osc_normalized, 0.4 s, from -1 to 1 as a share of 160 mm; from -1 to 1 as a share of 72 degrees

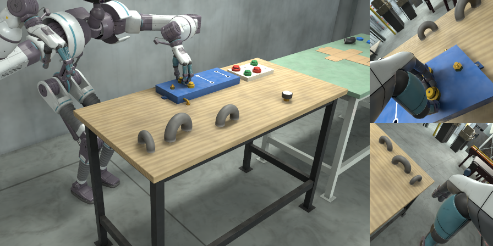R 461 -519 1129, 0 0 -100, 100 0 0, 119, tips 21 -14 152, 30 130 154, 6 130 155. L 607 130 911, -1 0 -100, -96 26 1, 32, tips 21 -31 153, 34 -83 155, 9 -83 155. Base. Camera 1589 -1395 1640, -47 74 -48, 84 54 2

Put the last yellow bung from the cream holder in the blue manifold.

[0.000, 0.000, 0.000, 0.000, 0.000, 0.000, -1.00, 0.000, 0.000, 0.000, 0.000, 0.000, 0.000, 0.000, 0.000, 0.000, 0.061, 0.081, 0.163, 0.000, 0.000, 0.014, 0.29, -0.001, 0.031, 0.001, 0.002, -0.038, 0.000, 0.000, -0.043, 0.001, 0.000, 0.000, 0.000]
